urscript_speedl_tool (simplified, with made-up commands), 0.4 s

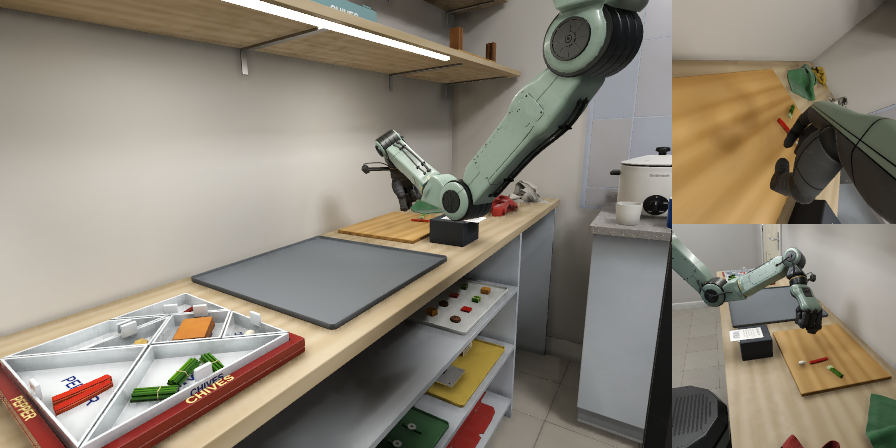R 237 258 1355, 19 98 -9, 39 1 92, 10, tips 22 36 129, 23 78 130, 8 52 89, -13 48 80. Base. Camera 333, -1 21 98, 100 4 0

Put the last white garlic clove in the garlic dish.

speedl(in_tool([-0.155, 0.194, 0.088, 0.16, -0.05, 0.65]), a=5)
rq_move(232)
set_thumb([0.000, 0.000, 0.000])
set_index([0.000, 0.000, 0.000])
set_middle([0.000, 0.000, 0.000])
set_ring([0.000, 0.000, 0.000])
set_base([0.000, 0.000, 0.000])
